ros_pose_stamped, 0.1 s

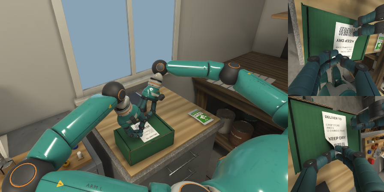R 527 93 994, -23 51 -83, 0 85 53, 0, tips 0 -9 145, 12 5 147, -12 6 146. L 450 156 1005, 8 -37 -92, 9 -92 38, 0, tips 0 7 145, 12 -2 146, -12 -2 146. Base. Camera -37 392 1504, 75 -41 -53, -49 -87 -3
right_pose: {position: {x: 0.5270, y: 0.0930, z: 0.9937}, orientation: {x: 0.032, y: -0.956, z: -0.272, w: 0.109}}
right_gripper: {position: 0.0000}
right_thumb: {thumb_x: 0.0000, thumb_y: -0.0089, thumb_z: 0.1453}
right_index: {index_x: 0.0115, index_y: 0.0049, index_z: 0.1468}
right_middle: {middle_x: -0.0115, middle_y: 0.0063, middle_z: 0.1464}
left_pose: {position: {x: 0.4500, y: 0.1564, z: 1.0050}, orientation: {x: 0.979, y: 0.054, z: 0.031, w: 0.192}}
left_gripper: {position: 0.0000}
left_thumb: {thumb_x: 0.0000, thumb_y: 0.0071, thumb_z: 0.1448}
left_index: {index_x: 0.0115, index_y: -0.0023, index_z: 0.1459}
left_middle: {middle_x: -0.0115, middle_y: -0.0022, middle_z: 0.1461}
base: {forward: 0.0000, left: 0.0000, turn_left: 0.000}

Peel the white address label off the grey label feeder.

right_pose: {position: {x: 0.5270, y: 0.0930, z: 0.9907}, orientation: {x: 0.033, y: -0.956, z: -0.272, w: 0.109}}
right_thumb: {thumb_x: 0.0000, thumb_y: -0.0065, thumb_z: 0.1434}
right_index: {index_x: 0.0115, index_y: 0.0023, index_z: 0.1457}
right_middle: {middle_x: -0.0115, middle_y: 0.0042, middle_z: 0.1459}
left_pose: {position: {x: 0.4444, y: 0.1442, z: 0.9900}, orientation: {x: 0.979, y: 0.054, z: 0.031, w: 0.193}}
left_thumb: {thumb_x: 0.0000, thumb_y: 0.0055, thumb_z: 0.1444}
left_index: {index_x: 0.0115, index_y: -0.0017, index_z: 0.1461}
left_middle: {middle_x: -0.0115, middle_y: -0.0017, middle_z: 0.1459}
